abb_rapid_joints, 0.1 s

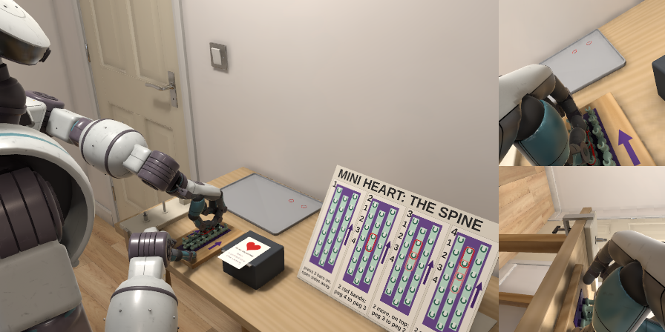R joints 25 14 -50 127 13 -53 -62, 462 191 29, 76 20 -62, -21 98 7, 43, tips 13 15 151, 21 103 153, 8 55 93. L joints 80 63 -85 131 22 -76 92, 580 223 43, 5 -4 -100, -97 -22 -4, 0, tips 23 -51 132, 29 -64 135, 9 -56 79. Torso joints 476. Camera 20 -893 832, 48 76 -44, 83 -55 -5
T_ROB_R: MoveAbsJ [25.2,14.4,-50.4,126.8,12.7,-53.3,-62.4], vmax, fine, tool0;
T_ROB_R: g_MoveTo 43.2;
T_ROB_R: Set_thumb [12.9,15.2,151.3];
T_ROB_R: Set_index [21.3,103.0,153.4];
T_ROB_R: Set_middle [8.3,54.5,93.2];
T_ROB_L: MoveAbsJ [79.8,63.0,-85.4,130.7,21.6,-75.7,91.5], vmax, fine, tool0;
T_ROB_L: g_MoveTo 0.0;
T_ROB_L: Set_thumb [23.2,-51.3,132.5];
T_ROB_L: Set_index [28.6,-64.2,135.2];
T_ROB_L: Set_middle [8.7,-56.0,78.6];
Set_torso [475.5];

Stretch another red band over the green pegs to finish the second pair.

T_ROB_R: MoveAbsJ [25.6,14.3,-50.6,125.4,13.1,-54.1,-62.4], vmax, fine, tool0;
T_ROB_R: g_MoveTo 41.9;
T_ROB_R: Set_thumb [23.9,14.5,152.3];
T_ROB_R: Set_index [26.6,98.7,153.7];
T_ROB_R: Set_middle [8.7,54.5,93.2];
T_ROB_L: MoveAbsJ [79.5,63.2,-85.4,131.1,21.3,-75.8,91.7], vmax, fine, tool0;
T_ROB_L: g_MoveTo 0.3;
T_ROB_L: Set_thumb [27.0,-67.1,123.5];
T_ROB_L: Set_index [31.1,-48.2,124.3];
T_ROB_L: Set_middle [8.7,-56.0,78.5];
